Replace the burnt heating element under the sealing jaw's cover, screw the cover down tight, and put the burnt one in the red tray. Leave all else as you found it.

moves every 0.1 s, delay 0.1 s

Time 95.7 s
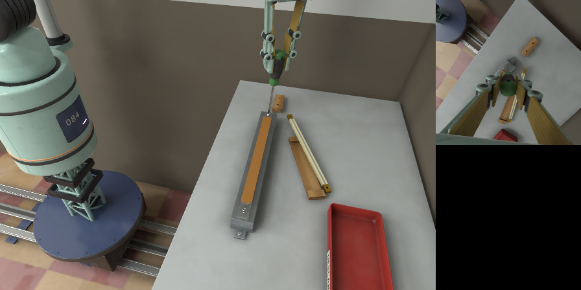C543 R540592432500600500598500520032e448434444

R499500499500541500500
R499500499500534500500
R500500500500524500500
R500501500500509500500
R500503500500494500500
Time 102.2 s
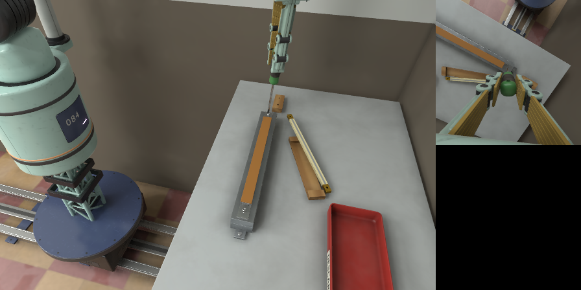C543 R539592433500600500505500600032e448433444

R501500499500543500500
R501500499500542500500
R500500498500542499500
R500500498500543499500
R500500498500543500500
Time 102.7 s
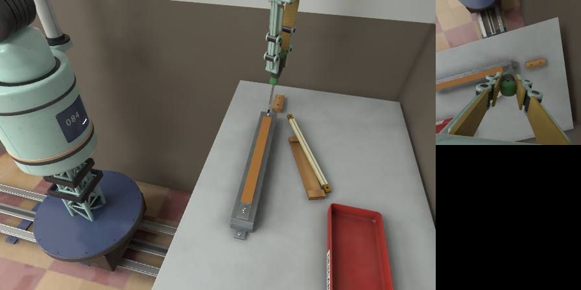C543 R540592433500600500568500574032e448434444

R500500499500542500500
R500500499500542500500
R499500499500543500500
R499500498500543500500
R499500498500541500500
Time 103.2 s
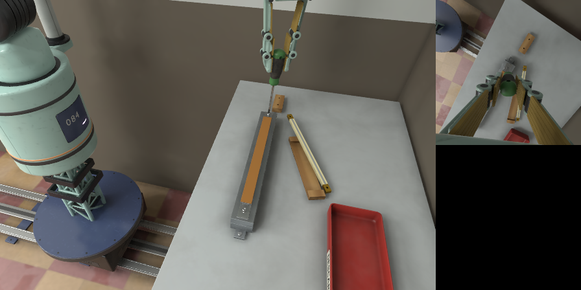C543 R539592432500600500600500505032e448434444

R499500499500533499500
R500500500500523500500
R500502500500509500500
R501504500500494500500
R500504501500478500500
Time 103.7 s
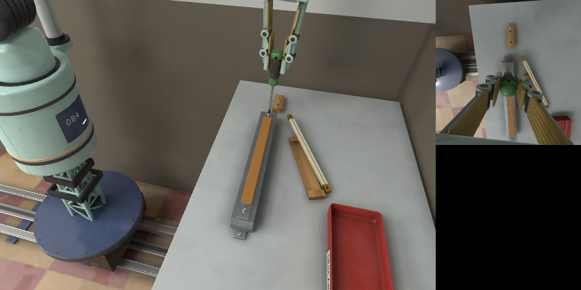C543 R539592431500600500590500457032e448434443

R501504501500466500500
R501504502500460500500
R501504502500458500500
R500504502500458500500
R500504502501458500500
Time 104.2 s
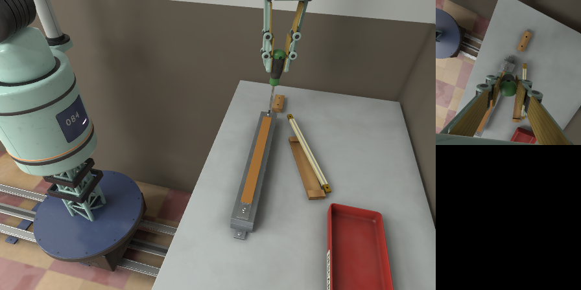C543 R540592432500600499599500510032e448434444

R500504501501459500500
R500504501501459501500
R500502502501459500500
R499502502501458499500
R499502502501459499500
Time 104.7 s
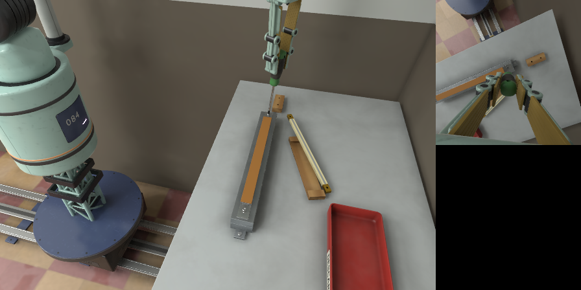C543 R540592433499600499567501574032e449434444

R500502502501459500500
R500502502501459500500
R499501501501459500500
R498501501501459500500
R499501501501459500500
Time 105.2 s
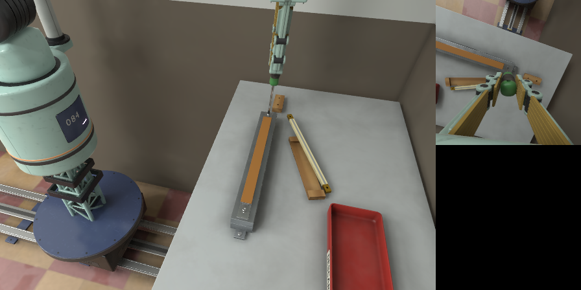C543 R539592433500600499500501600032e448434445

R498501501501459500500
R499501500501459500500
R498501500501460500500
R499501500501460500500
R498501500500460500500
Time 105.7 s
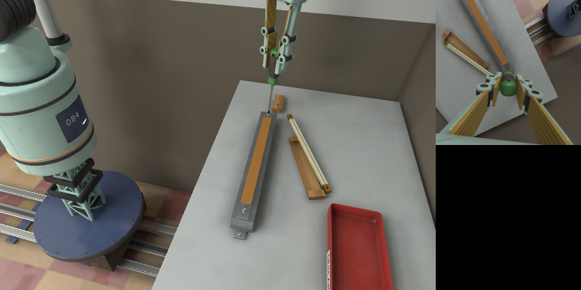C543 R538592433500600500428501569032e447433445

R499501500500460501500
R499501499500459501500
R499501499501459501500
R498501498501460500500
R498501498500460500500
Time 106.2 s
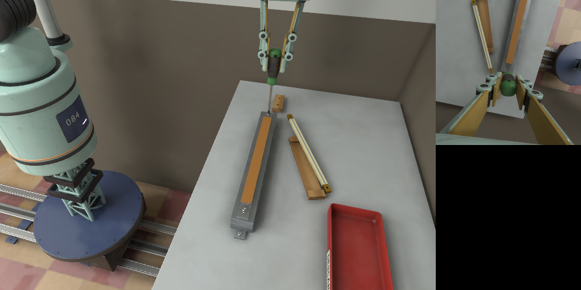C543 R538592433500600500400500510032e447433444

R499501498500460501500
R500501499499460501500
R500501498499460500500
R500501498499460500500
R501501498500460500500
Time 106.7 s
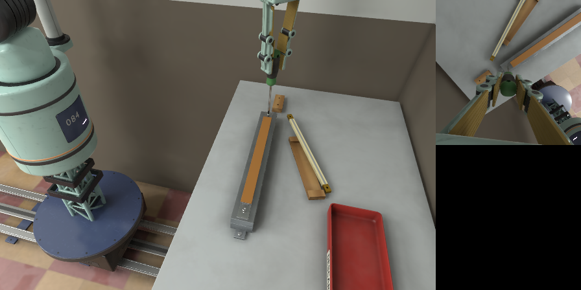C543 R537592433500600500419500441032e447433444

R501501498500461500500
R501501499499467500500
R501501499499476500500
R501501500499487500500
hold
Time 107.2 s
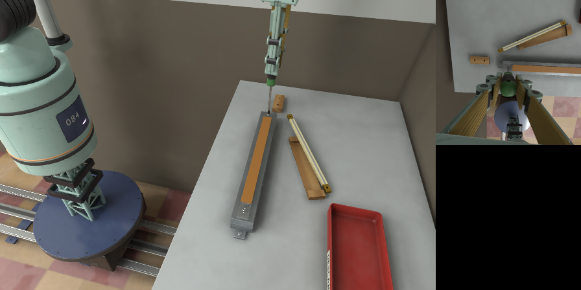C543 R538592432499600500468500405032e447433443

hold
hold
R500499500500507500500
R500498500500516500500
R500497501500528499500
